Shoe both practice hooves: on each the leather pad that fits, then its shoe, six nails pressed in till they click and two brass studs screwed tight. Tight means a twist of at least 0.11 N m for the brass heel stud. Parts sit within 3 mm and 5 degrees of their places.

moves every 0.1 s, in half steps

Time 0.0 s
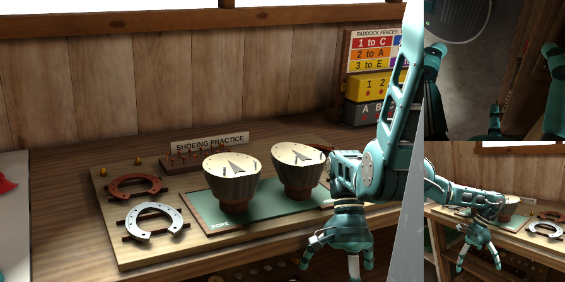C522 R570652436500600500500500600148t500416653i573542653m427542653e569567394

hold
R508500494503504497500
R519502485505512494500
R532500478508522491500
R539494476511532488500
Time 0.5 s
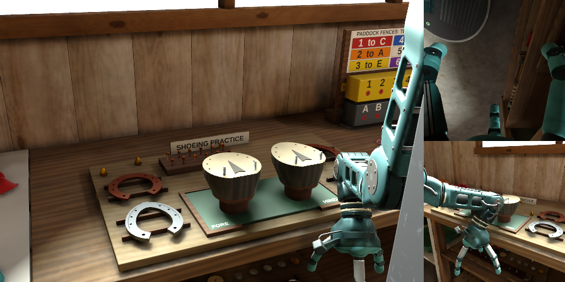C522 R575652433505600504510495599148t500416653i573542653m427542653e569568389

R543486480512544487500
R548480487512556487500
R550472500512568490500
R548466510514578494500
R549458521514582497500
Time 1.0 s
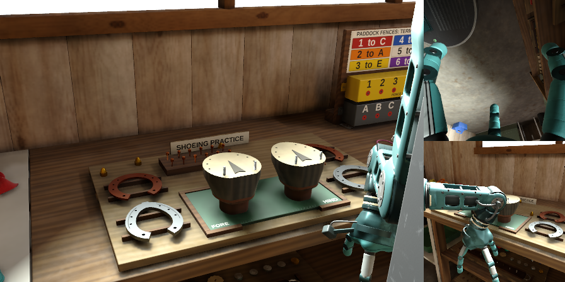C522 R588645433517598509562482577148t500416653i573542653m427542653e570569380

R548452528511586500500
R547444535510586501500
R545440542510586504500
R546436548509584505500
R546434551506582508500
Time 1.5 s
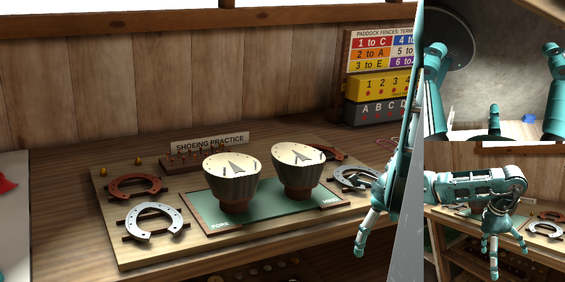C522 R598632442519598504596480519148t500416653i573542653m427542653e574569384

R546430554505578510500
R544430555505574510500
R543428557505572510500
R540430557505570510500
R537430557503566508500
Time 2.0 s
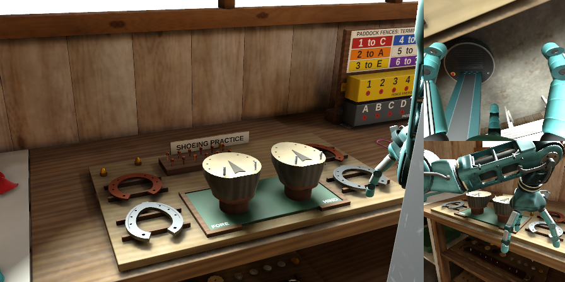C522 R610612457509600497586490450148t500416653i573542653m427542653e583566395

R536432555503562508500
R533436553504558507500
R533440550504554507500
R530446544504546507500
R525450540504540504500
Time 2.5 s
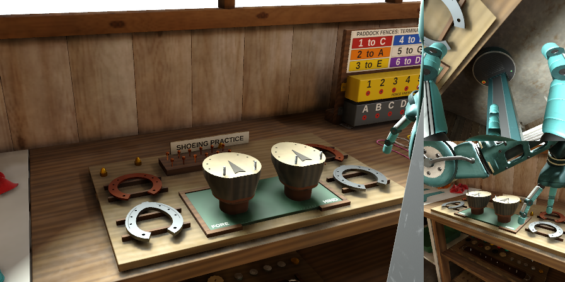C522 R618597470501600498554498416148t500416653i573542653m427542653e591561405

R520460535504534501500
R517468529504526501500
R511478518503516503500
hold
R501498501
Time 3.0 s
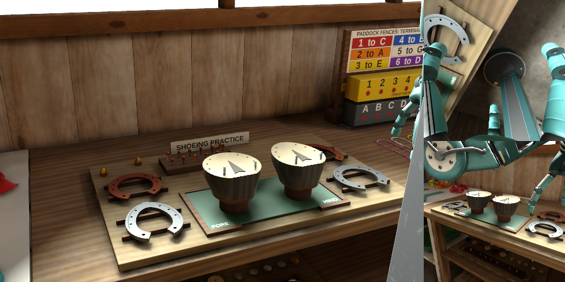C522 R621591475499600500539500408148t500416653i573542653m427542653e593558409

hold
hold
B503500505
B511500517
B523501534
R497502506 B533502551
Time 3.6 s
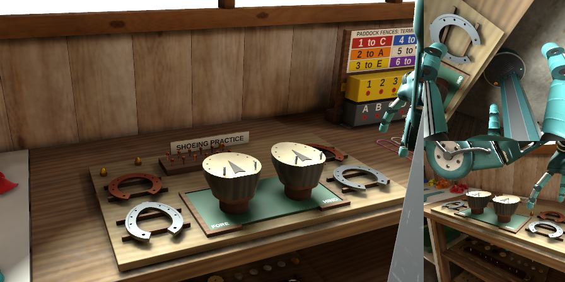C522 R614590483499600501545501411148t500416653i573542653m427542653e591558414

R495504512 B541502563
B546503569
R496502504 B548503572
B546503571
R498498496501500499500 B541502562
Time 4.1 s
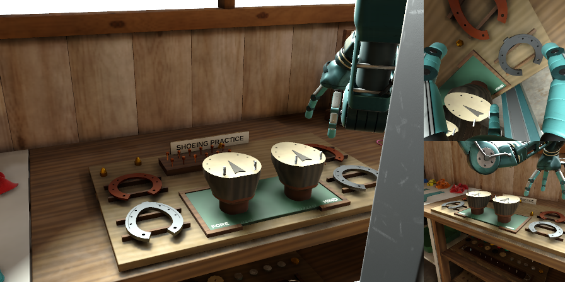C522 R577591515500600500565500424148t500416653i573542653m427542653e573558441

B534502550
B524501535
R504498496 B512501518
hold
R508496491
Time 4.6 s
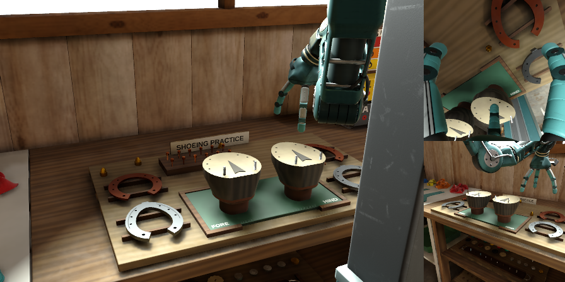C522 R562591523500600500572500430148t500416653i573542653m427542653e562558451

hold
hold
hold
R506516517 B500500500
R522528526
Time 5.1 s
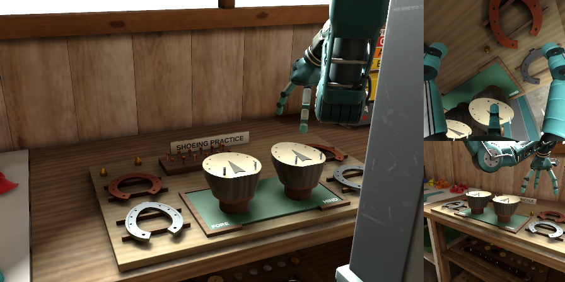C522 R564593524500600500572500430148t500416653i573542653m427542653e563558451

R538542538
R547554549
R547560555
R544556555
R534544543
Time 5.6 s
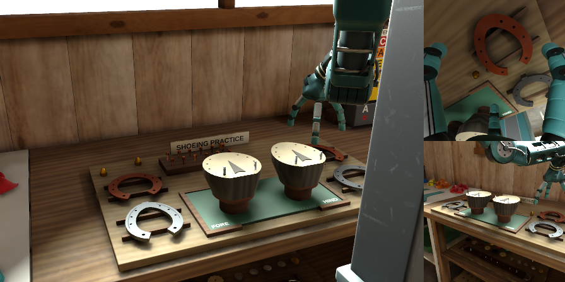C522 R575606537500600499572500430148t500416653i573542653m427542653e568551460

R524530527
R512514511
R504502504
hold
hold
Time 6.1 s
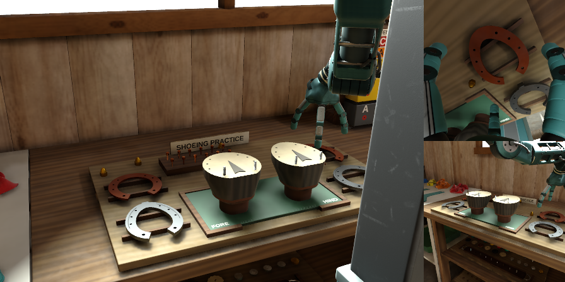C522 R578609539500600500572500430148t500416653i573542653m427542653e571547464

R499500501500498500500
hold
R501510499t500502501i498499501m502499501
R504526496t500508502i490494503m510494503
R505544494t500502501i498499501m502499501
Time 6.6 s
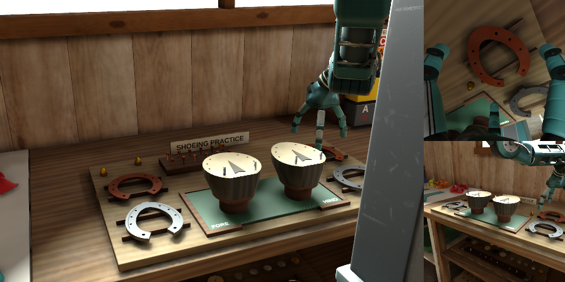C522 R578612539500600500572500431141t500420654i568539654m432539654e571547464

R505558494t500507502i491495503m509495503
R504560496t500498498i503502498m497502498
R503548497t500504498i498499498m502499498
R501530499t500508498i496498497m504498497
Rt500511500i493496499m507496499
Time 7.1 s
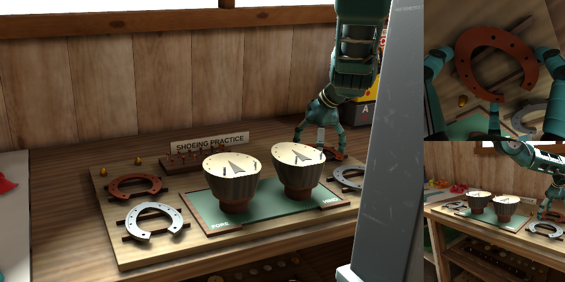C522 R579624538500600500572500431130t500427653i563537653m437537653e572545467

R500502500t500502500i498499500m502499500
Rt500506502i490494503m510494503
Rt500513502i480489503m520489503
Rt500516502i477487503m522487503
hold
R499490499
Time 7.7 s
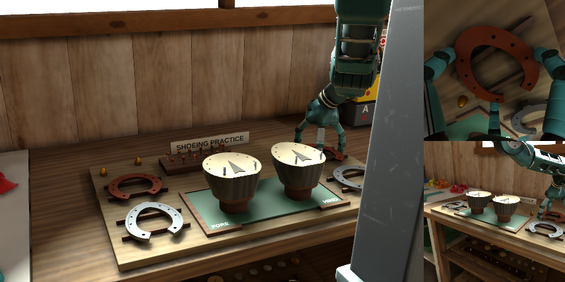C522 R579624538500600500572500431126t500429653i562536654m438536654e572544467

R496470493
R488450481
R479440461
R470434444
R467428436
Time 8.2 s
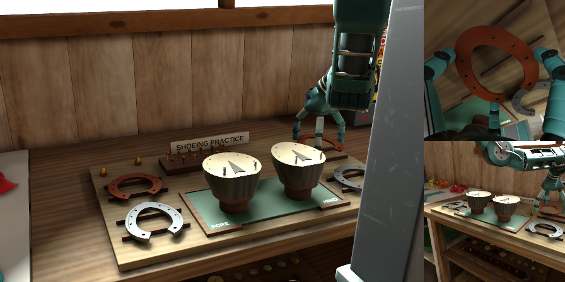C522 R575612531500600501572500431126t500429653i562536654m438536654e568554456

R464426433
R461428431
R459438426
R456452418
R452468411
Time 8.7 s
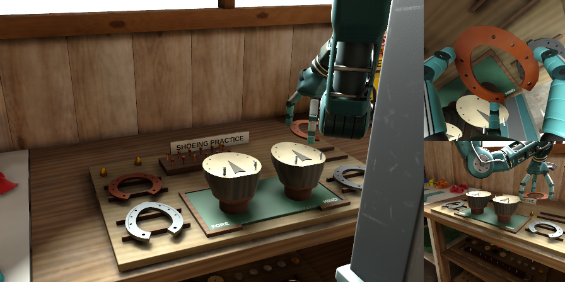C522 R565595513500600501572501431126t500429653i562536654m438536654e562563441

R447476407
R447482407
R450486413
R459492424
R470496442497498500500
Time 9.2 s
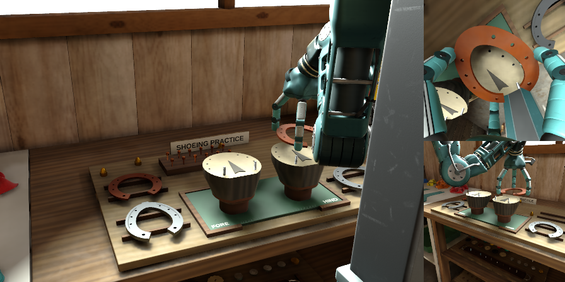C522 R553591490500600501572500431126t500429653i562536654m438536654e556568423

R480500462
hold
hold
R500500503
hold
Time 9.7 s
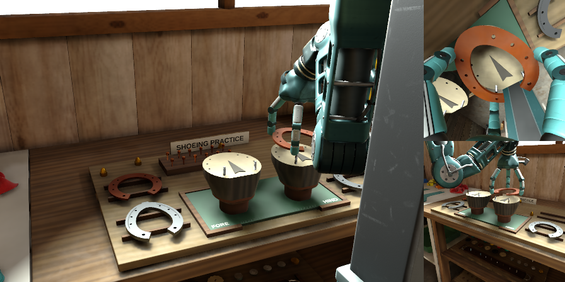C522 R550591485500600500573500431126t500429653i562536654m438536654e555569419

hold
R499506499
R497510497
R499512499
R500512500
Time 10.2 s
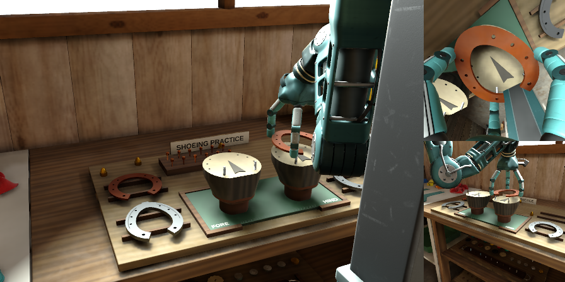C522 R550592485500600500573500431126t500429653i562536654m438536654e555569418

R500512500
R500512500
R500512500
R500512500
R500514500
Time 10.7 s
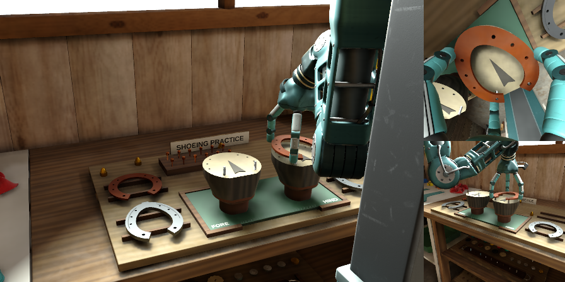C522 R550595485500600500573500431126t500429654i562536654m438536654e554569416

R500512500
R500512500
R500512500
R500512500
R500512500
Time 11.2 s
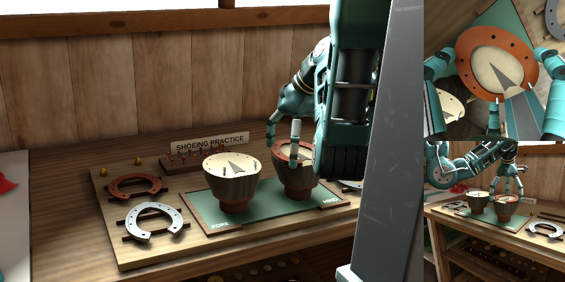C522 R550599485500600500573500431126t500429654i562536654m438536654e554569414

R500508500
R500504500
R500500500
hold
hold
hold
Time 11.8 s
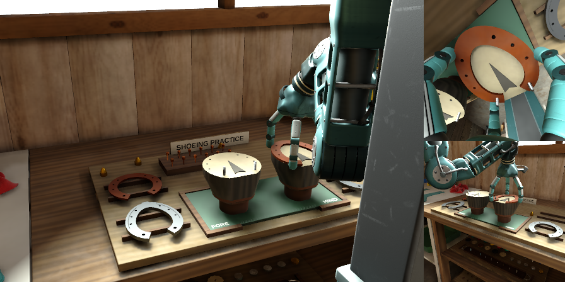C522 R550599485500600500573500431126t500429654i562536654m438536654e554570414

hold
Ri478486502m521489502
Rt500508501i488493502m512494502
Rt500501500i499499500m501499500
Rt500499500i501500500m499500500
Rt500498500i501501500m499501500
Rt500498500i501501500m499501500
Rt500498500i502501500m498501500
Rt500492500i506504500m493504500
Rt500492500
Rt500494499m496502499
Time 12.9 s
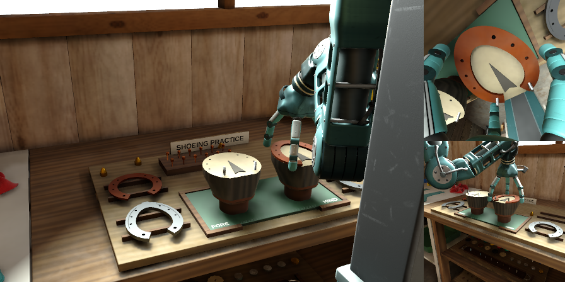C522 R550599485500600500573500431146t500419653i570541653m429541653e554570414

Ri501501499
hold
Rm499501500
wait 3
R500496500t500498500i502501500m499501500
R500490500
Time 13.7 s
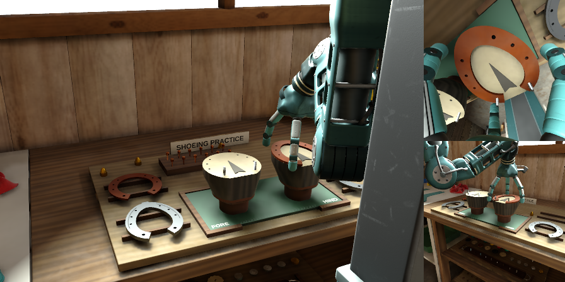C522 R550599485500600500573500431148t500417652i572541652m428542653e554570414

R500484500
R496478502500496500500
R477460504504476496500
R455444507508452491500
R436446525515430490500
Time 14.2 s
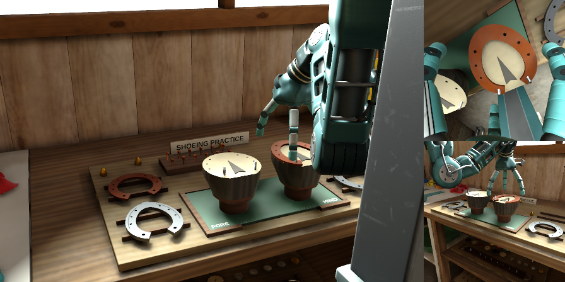C522 R546591486503600503583499444148t500416652i573542652m427542653e554569419

R427460544522416488500
R419478561529406486500
R412492571535402483500
R406508577535402483500
R406520577532406483500
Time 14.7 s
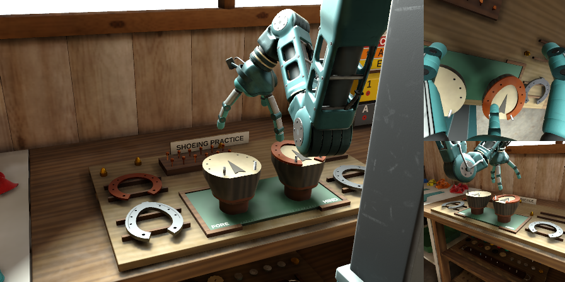C522 R525586502503595532597490521148t500416652i573542652m427542653e549566433

R406536571525408485500
R409550565519412482500
R411560557516412480500
R414562545513412477500
R419556534513410474500
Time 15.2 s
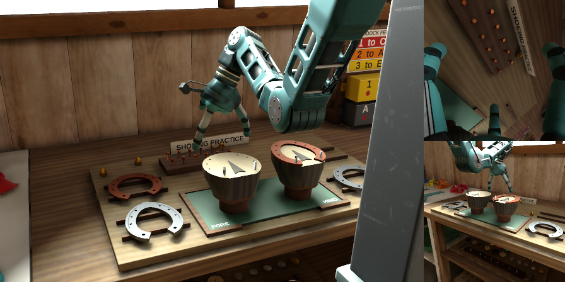C522 R501598518488589544551468580148t500416652i573542652m427542653e539559447

R424548522513406471500
R428540510513402468500
R433530498511400464500
R439520487511398461500
R443512477509396461500
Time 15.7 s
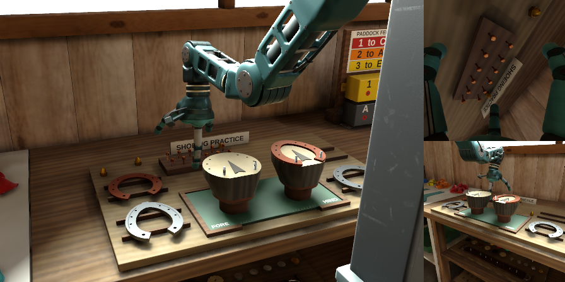C522 R483608520478590538463456582148t500416652i573542652m427542653e524549456

R449508466506394462500
R455504461503392462500
R457502455502392463500
R457500452499394466500
R457500452499392469500
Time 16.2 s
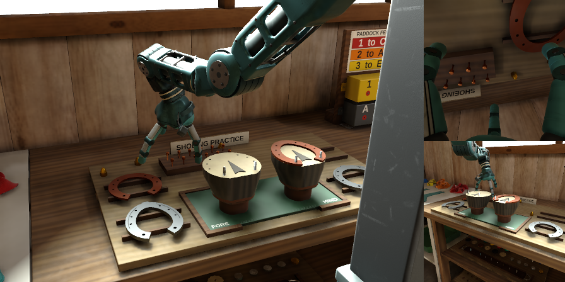C522 R471609509480596520403478511148t500416652i573542652m427542653e511544453

R457500452498390470500
R460500452496390472500
R462502453496390475500
R463504457496392477500
R465506459495394479500
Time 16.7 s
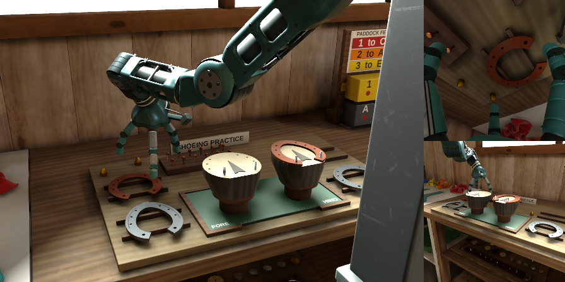C522 R461610497494600503434498425148t500416652i573542652m427542653e506547443

R469510463497408483500
R472514468498422490500
R477514475499444499500
R482512481499464501500
R490508488500484503500
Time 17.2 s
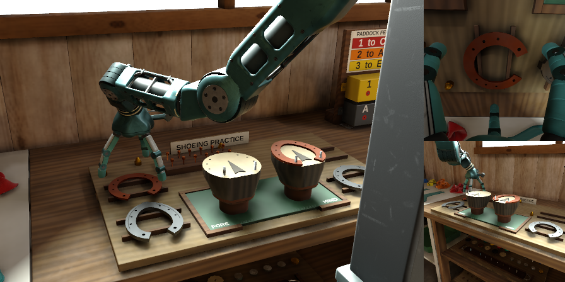C522 R454613489501600500490500401148t500416652i573542652m427542653e508551437

hold
R500500500499500501500
hold
R501500501500500500500
hold
hold
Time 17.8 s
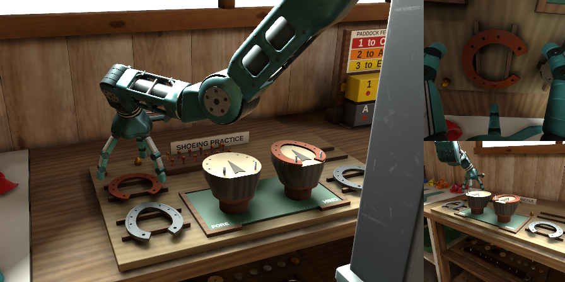C522 R454613489500600500492500400148t500416652i573542652m427542653e508551436

R499514499t500503500i497499500m502499500
R499528499t500506502i494496503m506497502
R499538499t500502500i498499500m501499500
R500540500t500504501i495497501m504498501
R500536500500498500500t500508502i489494503m511494503
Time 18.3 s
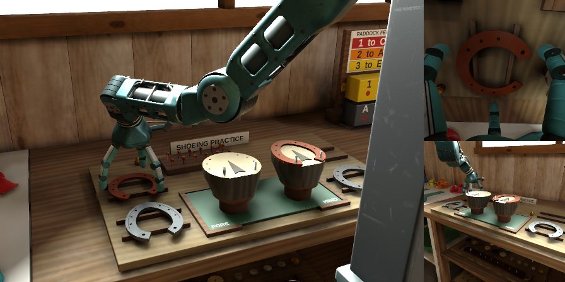C522 R453620488500600500492500400143t500420653i568539653m431540654e507551437

R500528500t500503499i499499499m502499499
R500516500t500505499i497498498m503498498
R501506499t500505499i504502498m496502498
Rt500506502i492496502m507496502
Rt500511502i482490503m517490503
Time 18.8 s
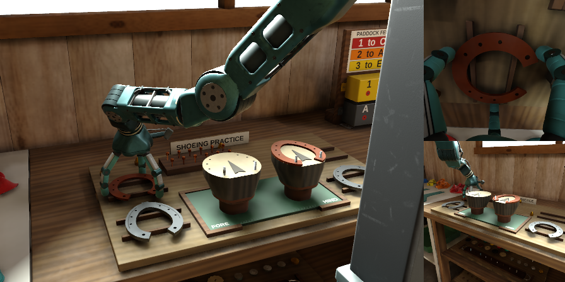C522 R453624488500600500493500400131t500429653i565537653m435538653e507550437

Rt500514502i476486503m523487503
Rt500515501i479488502
R500498500
R506480500
R514458497i479487502
R535440489i479487502
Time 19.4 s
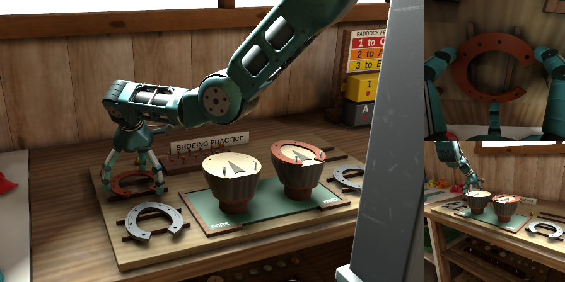C522 R455620488500600500493500400128t500430654i563536654m436537654e509552436

R559430481
R573424478
R576422478
R576424478
R577430476
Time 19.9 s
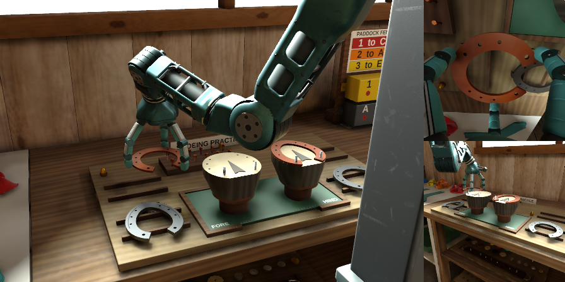C522 R472601483499600501493501400128t500430654i563536654m436537654e523561429

R587448474
R598468471i480487502m521487502
R604482468499502499500i480487502m520486502
R605486469i480487502m520486502
R601490471i480487502m520486502
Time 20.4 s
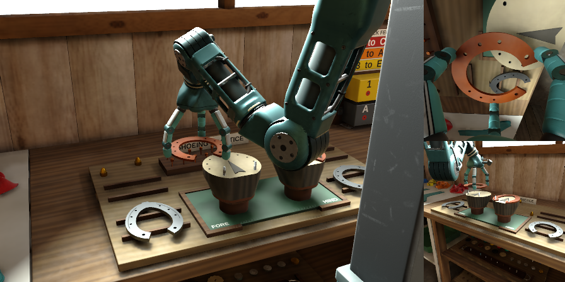C522 R496592475499600500492500400128t500430654i563536654m437537654e539568421

R591492473i480487502m520486502
R570496478i480486502m520486502
R548500484i480486502m520486502
R524500492i480486502m520486502
Ri480486502m520486502
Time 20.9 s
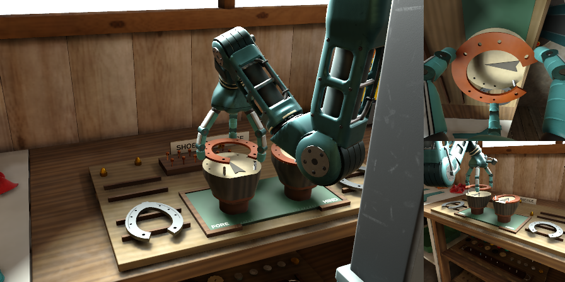C522 R512591470500600500492500400128t500430654i563536654m437537654e549569413

R500500500i480486502m520486502
Ri480486502m520486502
R500502500i480486502m520486502
R500506500i480486502m520486502
R501510499i480486502m520485502
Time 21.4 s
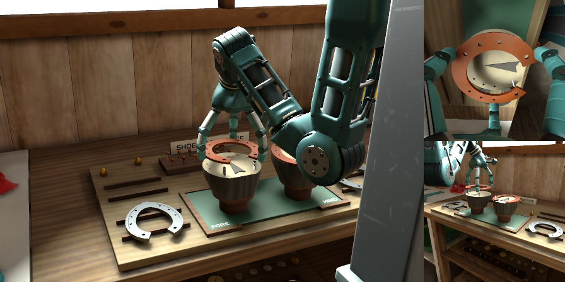C522 R512592470500600500492500400128t500430654i563536654m437537654e549569413

R501512499i480486502m520485502
R500512500i480486502m519485502
R499510501i480486502m519485502
R500510500i481485502m519485502
R500512500i481485502m519485502
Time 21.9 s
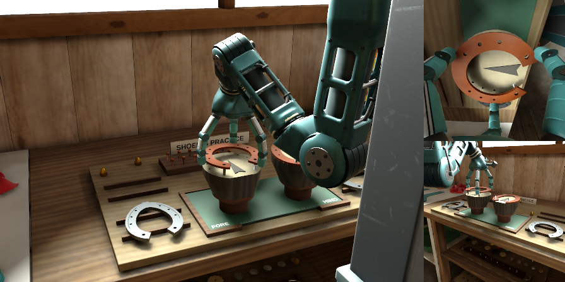C522 R512595470500600500492500400128t500430654i563536654m437537654e551570412

R500512500i481485502m519485502
R500512500i481485502m519485502
R500512500i481485502m519485502
R500512500i481485502m519485502
R500512500i481485502m519484502
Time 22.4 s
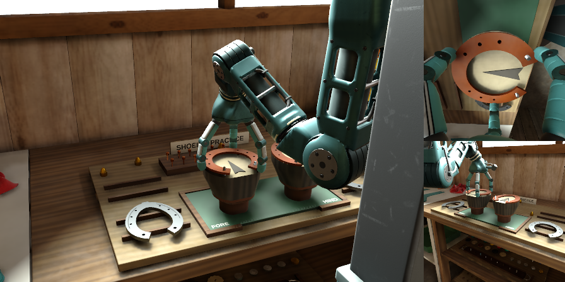C522 R512598470500600500492500400128t500430654i563536654m437537654e552570410

R500512500i481485502m519484502
R500510500i481485502m519484502
R500506500i481485502m519484502
R500500500i481485502m519484502
Ri481485502m519484502
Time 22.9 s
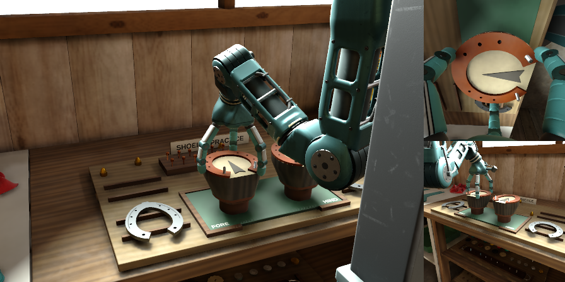C522 R512599470500600500492500400128t500429654i563536654m437537654e552570410

Ri481484502m518484502
Ri481484502m518484502
Ri481484502m518484502
Ri481484502m518484502
Rt500512501i483486502m517486502
Rt500506501i493494502m507493502
Rt500499500i501500500m499500500
hold
Rt500498500i501501500m499501500
Rt500498500i501501500m499501500
Rt500496500i503502500m497502500
Rt500491500i506503500m495503500
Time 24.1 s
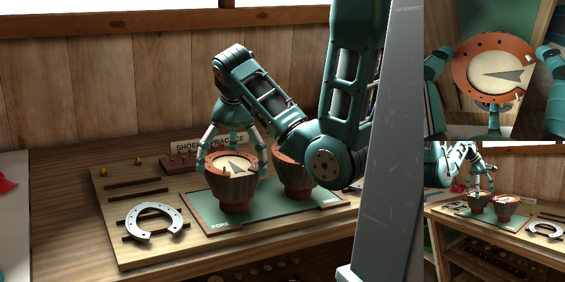C522 R512599470500600500492500400136t500425654i566538654m433538654e552570410

Rt500492499m495503499
Ri503502499
Rt500498499
hold
hold
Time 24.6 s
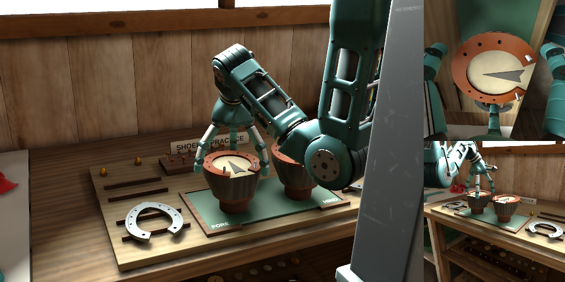C522 R512599470500600500492500400148t500417652i571541653m428541653e552570410

R486484492i501501500m499500500
R467470483500502500500t500499500m499501500
R439468468500506500500i501501500
R419480458500508500500
R406500451500508500500
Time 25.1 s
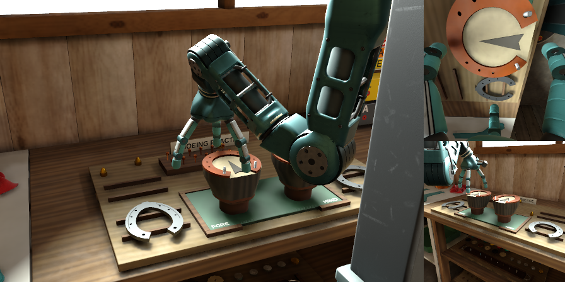C522 R499594463500600501488501401148t500416652i573542652m427542653e546569414

R406518451500510500500
R412542454499510501500
R419560458499508501500
R426568462499506501500
R434562463499506501500
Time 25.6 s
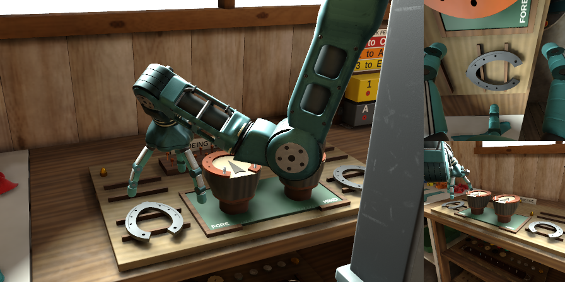C522 R478607452500600501481501402148t500416652i573542652m427542653e535568415

R447548472
R463534481499504501500
R481518491
hold
hold
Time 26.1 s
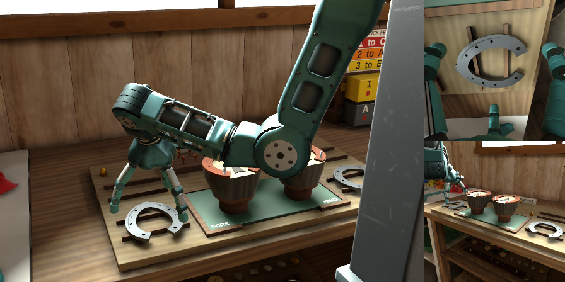C522 R471613448500600500479500402148t500416652i573542652m427542653e530566415

hold
hold
hold
R500514500t500502500i499499500m501500500
R501528499501500499500t500508502i491495503m509495503
